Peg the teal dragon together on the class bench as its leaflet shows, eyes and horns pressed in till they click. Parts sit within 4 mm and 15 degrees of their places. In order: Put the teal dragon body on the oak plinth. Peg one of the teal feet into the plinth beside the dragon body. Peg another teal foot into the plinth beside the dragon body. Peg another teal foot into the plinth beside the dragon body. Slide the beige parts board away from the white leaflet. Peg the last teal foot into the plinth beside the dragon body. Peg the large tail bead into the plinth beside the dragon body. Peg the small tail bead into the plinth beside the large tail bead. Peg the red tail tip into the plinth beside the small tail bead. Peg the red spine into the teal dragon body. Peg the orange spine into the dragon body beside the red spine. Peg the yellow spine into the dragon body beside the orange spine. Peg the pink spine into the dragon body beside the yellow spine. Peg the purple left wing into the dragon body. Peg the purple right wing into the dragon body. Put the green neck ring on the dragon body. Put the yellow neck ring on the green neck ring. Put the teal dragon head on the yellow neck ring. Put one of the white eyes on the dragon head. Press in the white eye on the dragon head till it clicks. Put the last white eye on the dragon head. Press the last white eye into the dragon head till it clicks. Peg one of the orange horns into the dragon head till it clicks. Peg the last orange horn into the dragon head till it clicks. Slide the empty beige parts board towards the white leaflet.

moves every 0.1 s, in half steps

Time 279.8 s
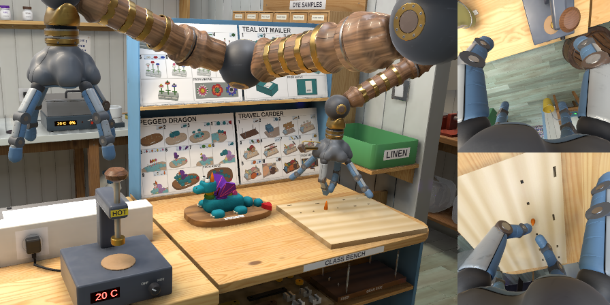C515 R587631650499600500558501581018t500481679i640500663m500519679r356500659e677505652 L423554480500600500553500585195t500610679i610500679m500390679r390500679e508518529

R496536492501502498500e478528504
R499536496t500502500m500497500r498500498e478524504
R501530498t500504500m500495500
R501522498t500504500m500495500
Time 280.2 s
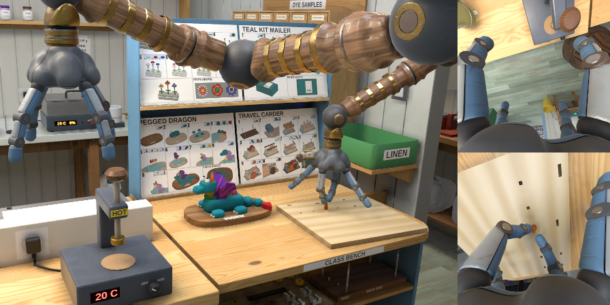C515 R587639649500600499559501581016t500482679i640500663m500518679r356500660e674511652 L423554480500600500553500585195t500610679i610500679m500390679r390500679e508518529

R499510496t500505500m500494500
Rt500505500m500494499
Rt500505500m500494499
Rt500505500m500494499
